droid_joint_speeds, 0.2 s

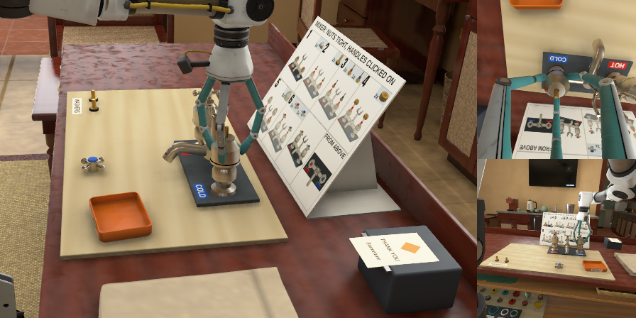R joints 61 42 -59 52 -113 85 124, 647 -379 103, 0 0 -100, 48 88 0, 49, tips 0 -30 199, 27 16 199, -27 16 199. Torso joints 434. Base. Camera 298 -1375 626, 31 83 -45, 94 -33 6

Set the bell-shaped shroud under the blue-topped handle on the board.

[0.09, 0.07, 0.01, 0.13, 0.03, 0.15, 0.06, 0.81, 0.000, 0.000, 0.000, 0.000, 0.000, 0.000, 0.003, -0.006, -0.001, 0.000, 0.000, 0.000, 0.00]
